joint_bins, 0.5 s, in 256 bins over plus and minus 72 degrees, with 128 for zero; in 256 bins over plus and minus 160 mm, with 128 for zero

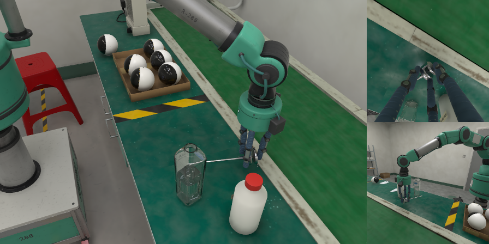R joints -51 59 16 44 1 60 68, 641 769 57, -1 2 -100, 30 95 1, 42. Torso joints 100. Camera 1111 380 689, -70 28 -66, 36 93 1

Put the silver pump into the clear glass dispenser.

136 110 130 139 156 129 92 68 128
